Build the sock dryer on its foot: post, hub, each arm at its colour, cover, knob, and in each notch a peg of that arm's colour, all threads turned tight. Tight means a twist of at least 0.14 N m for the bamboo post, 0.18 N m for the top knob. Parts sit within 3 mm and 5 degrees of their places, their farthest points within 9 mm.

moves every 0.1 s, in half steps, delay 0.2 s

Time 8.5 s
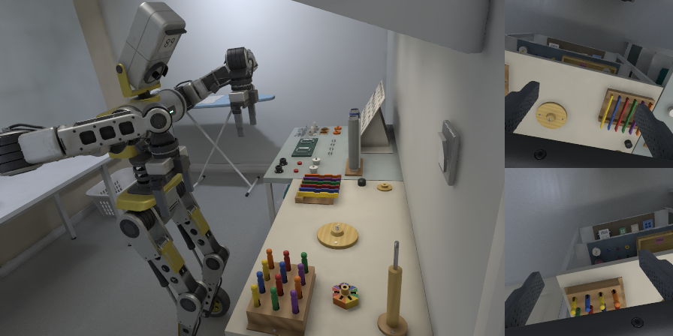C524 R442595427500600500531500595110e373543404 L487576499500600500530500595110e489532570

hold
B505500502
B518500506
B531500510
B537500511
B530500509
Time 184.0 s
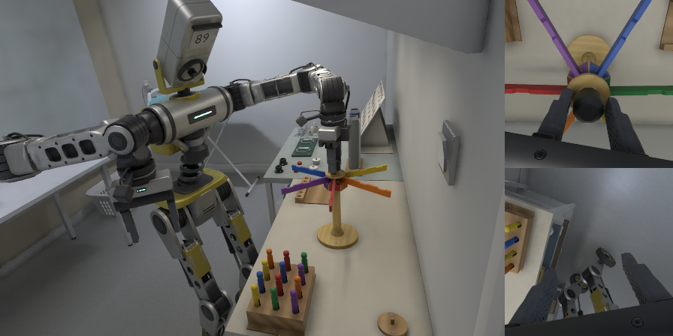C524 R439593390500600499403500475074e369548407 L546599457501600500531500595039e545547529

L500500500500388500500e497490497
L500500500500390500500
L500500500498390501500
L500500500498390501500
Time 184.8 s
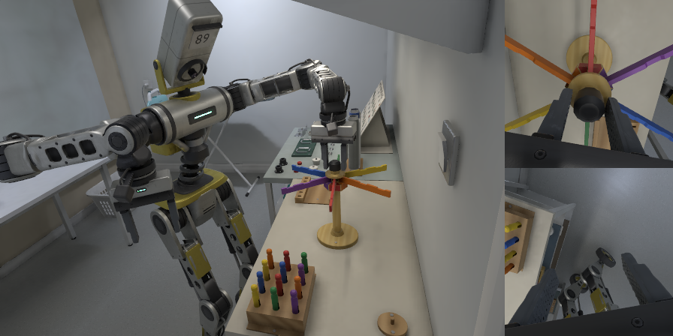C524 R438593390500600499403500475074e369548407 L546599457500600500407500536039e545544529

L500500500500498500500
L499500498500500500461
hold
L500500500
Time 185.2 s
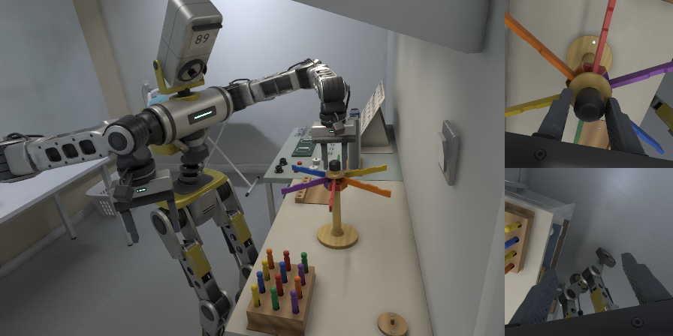C524 R439593390500600499403500475074e369548407 L546599457500600500405500530039e545544529

hold
hold
hold
L500500500500502500500
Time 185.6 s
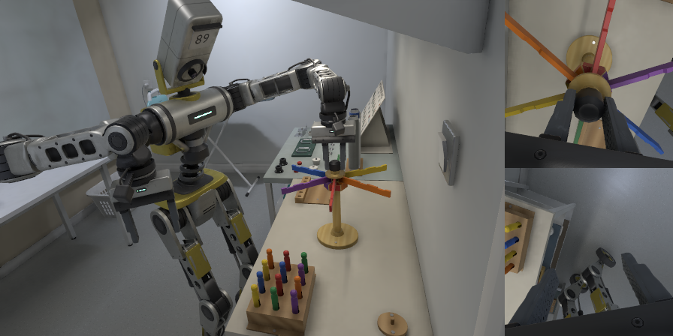C524 R439593390500600499403500475074e369548407 L546599457500600500405500530031e545544529

L500500500500520500500
L500500500500542500500
L500500500500570500500
L500500500500596500500e501502502
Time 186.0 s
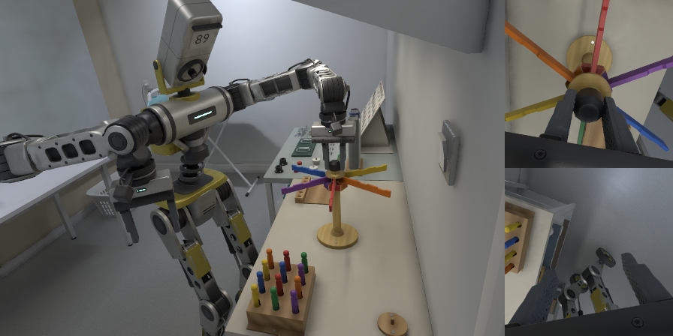C524 R439593390500600499403500475074e369548407 L546599457500600500410500544031e545545529

L500500500500608500500
L500500500502612499500
L500500500502612499500
L500500500500612500500e500504500
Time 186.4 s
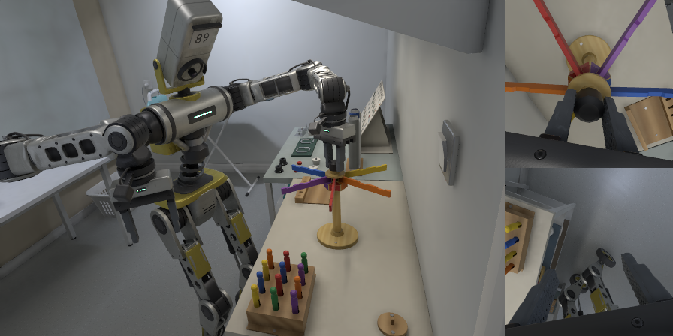C524 R439593390500600499403500475074e369548407 L546599457500600500466500594031e545546529

L500500500502610499500
L500500500502610499500
L500500500500612500500
L500500500500612497500e501504502
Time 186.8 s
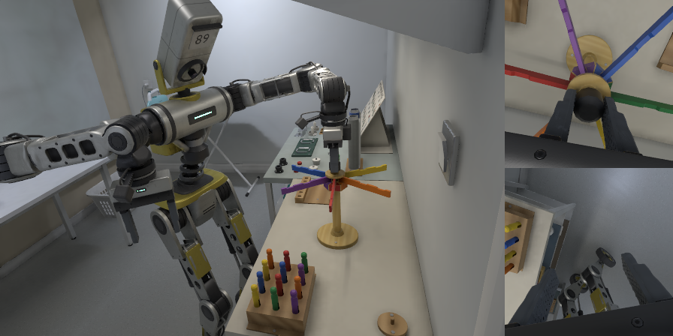C524 R439593390500600499403500475074e369548407 L546599457500600500546500589031e545548529

L500500500500612497500
L500500500502612499500e499498498
L500500500502612499500
L500500500500612497500
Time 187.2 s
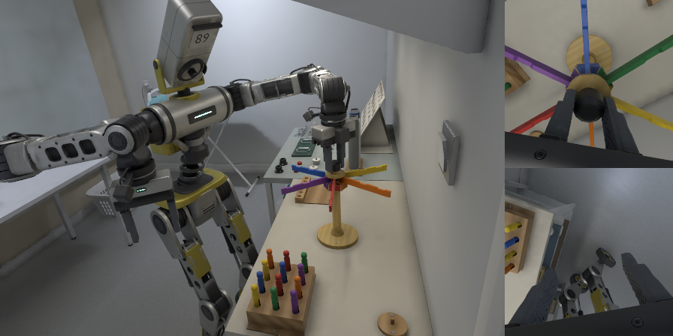C524 R439593390500600499403500475074e369548407 L546599457500600500597500525031e546549529

L501500502499612498500
L500500500499610498500e501502502
L500500500500610497500
L500500500499612498500
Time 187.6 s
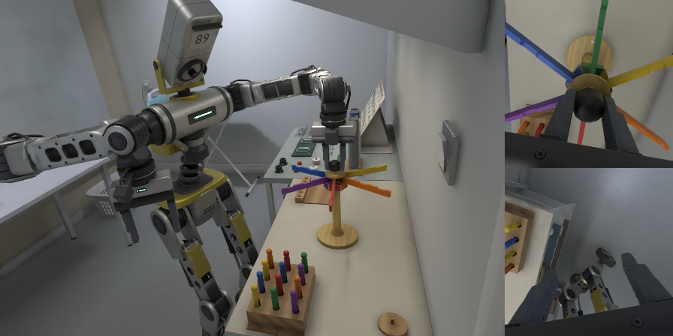C524 R439593390500600499403500475074e369548407 L546599457499600500584500446031e546550529

L500500500499612498500e501502504
L500500500499612498500
L500500500499612498500
L500500500499612498500
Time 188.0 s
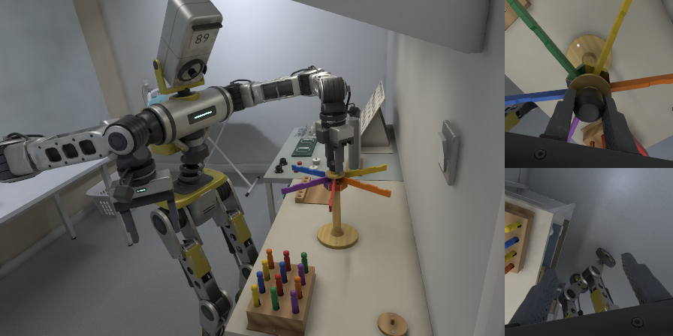C524 R438593390500600499403500475074e369548407 L546600457500600500516500401031e546551528

L500500500499612498500e501502502
L500500500499612498500
L500500500499610498500
L500500500500610500500e500500500
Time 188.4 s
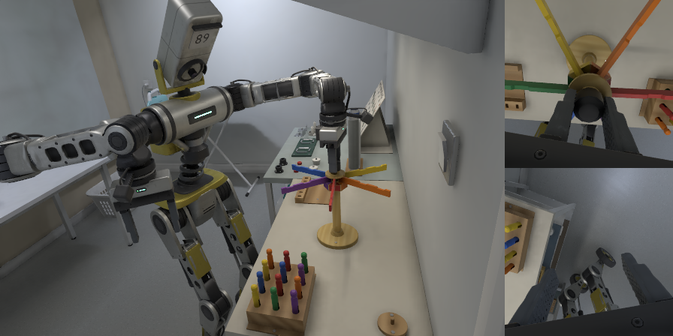C524 R439593390500600499403500475074e369548407 L546600457500600500438500422031e546552528

L500500500500594500500
L500500500500570500500
L500500500498540501500
hold
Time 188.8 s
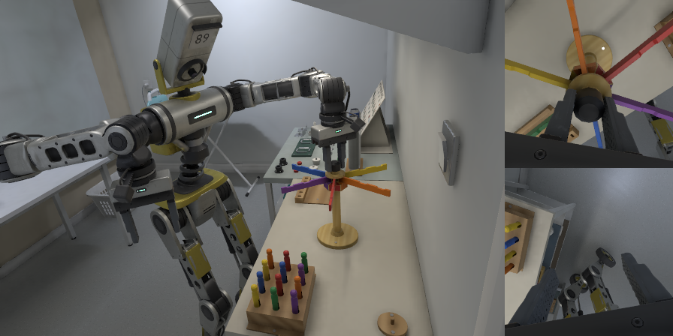C524 R438593390500600499403500475074e369548407 L546600457500600500402500479031e546552528

hold
L500500500500500500510
L500500500500500500508
L500500500498498501500
